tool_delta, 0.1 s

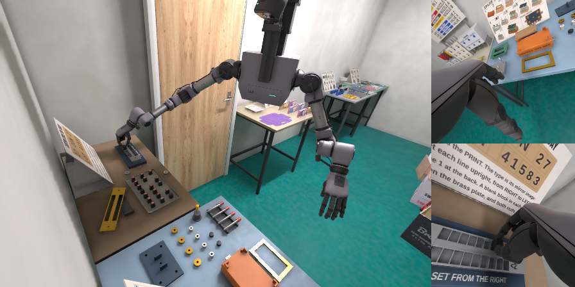R -529 723 1124, -1 100 -1, -93 -1 -38, 4, tips 15 33 124, 21 58 125, 5 45 63, -12 43 56, -28 40 51. L 484 596 587, 0 100 0, 38 0 92, 96, tips 15 12 123, 26 -105 124, 5 -106 125, -16 -106 122, -40 -102 103. Base. Camera 795, 4 51 86, 100 -8 0

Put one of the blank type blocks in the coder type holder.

R499502502500500500496t502509497i499492497m500500500r500500500l500500500 L500500500 B500500500
